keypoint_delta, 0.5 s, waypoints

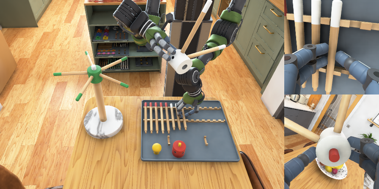R 100 366 540, 44 5 -90, -70 -61 -38, 42, tips 0 -28 144, 12 31 147, -12 31 146. L 201 787 684, -23 97 1, 97 23 -1, 9, tips 0 14 145, 12 -12 146, -12 -12 147. Base. Camera 1762, 0 69 72, 100 0 0

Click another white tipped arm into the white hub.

R499501499490491495510508505t500529489i500475493m500474492 L498500502494499498511503498t500472484i500522489m500524488 B500500500
